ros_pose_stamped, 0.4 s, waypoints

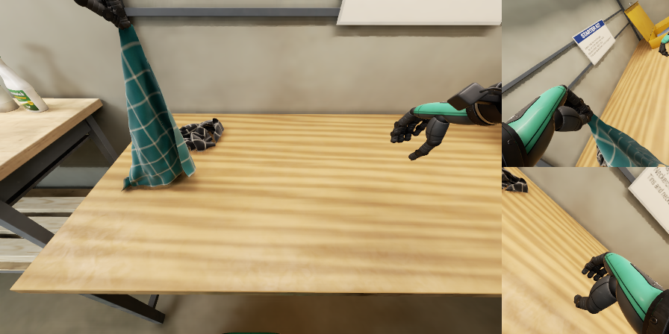R 503 -370 1017, 8 1 -100, 99 8 8, 45, tips 15 17 124, 21 77 125, 4 77 125, -13 77 122, -28 80 109. L 579 242 1245, 35 -33 -88, -60 64 -48, 0, tips 15 -47 124, 23 -52 126, 4 -44 124, -13 -47 122, -27 -49 110. Base. Head 0 35. Camera 152 0 1279, 73 0 -69, 0 -100 0
right_pose: {position: {x: 0.5029, y: -0.3697, z: 1.0166}, orientation: {x: 0.677, y: 0.735, z: 0.029, w: 0.025}}
right_gripper: {position: 0.0452}
right_thumb: {thumb_x: 0.0147, thumb_y: 0.0168, thumb_z: 0.1242}
right_index: {index_x: 0.0211, index_y: 0.0769, index_z: 0.1253}
right_middle: {middle_x: 0.0037, middle_y: 0.0771, middle_z: 0.1253}
right_ring: {ring_x: -0.0128, ring_y: 0.0775, ring_z: 0.1218}
right_little: {little_x: -0.0280, little_y: 0.0797, little_z: 0.1094}
left_pose: {position: {x: 0.5793, y: 0.2417, z: 1.2453}, orientation: {x: -0.361, y: 0.899, z: -0.226, w: 0.101}}
left_gripper: {position: 0.0000}
left_thumb: {thumb_x: 0.0148, thumb_y: -0.0467, thumb_z: 0.1237}
left_index: {index_x: 0.0226, index_y: -0.0524, index_z: 0.1262}
left_middle: {middle_x: 0.0044, middle_y: -0.0445, middle_z: 0.1237}
left_ring: {ring_x: -0.0125, ring_y: -0.0469, ring_z: 0.1217}
left_little: {little_x: -0.0274, little_y: -0.0485, little_z: 0.1096}
base: {forward: 0.0000, left: 0.0000, turn_left: 0.000}
head: {pan: -0.001, tilt: 0.609}

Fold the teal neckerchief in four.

right_pose: {position: {x: 0.5025, y: -0.3698, z: 1.0168}, orientation: {x: 0.674, y: 0.738, z: 0.027, w: 0.023}}
right_thumb: {thumb_x: 0.0148, thumb_y: 0.0166, thumb_z: 0.1242}
right_index: {index_x: 0.0211, index_y: 0.0773, index_z: 0.1252}
right_middle: {middle_x: 0.0037, middle_y: 0.0772, middle_z: 0.1253}
right_ring: {ring_x: -0.0128, ring_y: 0.0777, ring_z: 0.1218}
right_little: {little_x: -0.0279, little_y: 0.0799, little_z: 0.1094}
left_pose: {position: {x: 0.5788, y: 0.2249, z: 1.2911}, orientation: {x: -0.429, y: 0.858, z: -0.243, w: 0.142}}
left_thumb: {thumb_x: 0.0180, thumb_y: -0.0661, thumb_z: 0.1147}
left_index: {index_x: 0.0200, index_y: -0.0386, index_z: 0.1206}
left_middle: {middle_x: 0.0047, middle_y: -0.0424, middle_z: 0.1227}
left_ring: {ring_x: -0.0125, ring_y: -0.0475, ring_z: 0.1217}
base: {forward: -0.0001, left: 0.0003, turn_left: 0.000}
